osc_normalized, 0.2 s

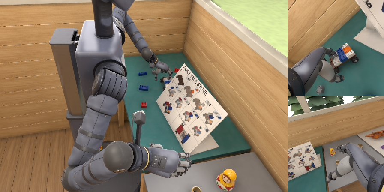R 253 -444 1142, 30 64 -70, 90 -43 0, 96, tips 15 -12 123, 21 106 124, 4 106 125, -13 107 122, -28 104 102. L 385 329 841, 8 0 -100, -100 -3 -8, 69, tips 15 -3 124, 23 -87 124, 6 -87 123, -10 -41 66, -22 -39 59. Base. Camera 107 -822 1723, 10 74 -67, 99 -9 5

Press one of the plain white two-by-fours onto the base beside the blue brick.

[0.000, 0.000, 0.000, 0.000, 0.000, 0.000, -1.00, 0.000, 0.000, 0.000, 0.000, 0.000, 0.000, 0.000, 0.000, 0.000, 0.000, 0.000, 0.000, 0.000, 0.000, 0.000, 0.000, -0.001, 0.006, -0.001, 0.003, 0.002, -0.57, 0.000, 0.000, 0.000, -0.001, -0.007, 0.000, 0.003, -0.009, 0.004, 0.000, 0.000, 0.000, 0.000, 0.000, 0.000, 0.000, 0.000, 0.000]
